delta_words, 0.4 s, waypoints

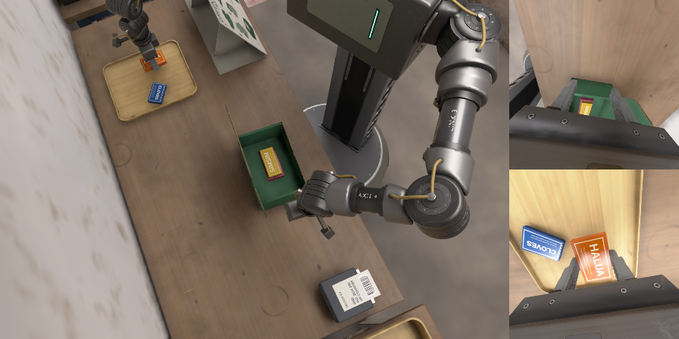R -448 1264 895, 0 100 0, -44 -1 90, 54. L 58 1164 299, -13 99 10, -95 -9 -31, 61. Base. Camera 1325, -6 94 35, 100 6 0

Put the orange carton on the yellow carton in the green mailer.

R right 85 up 19 near 50 ccw 29 close 5 L right 1 B500500500
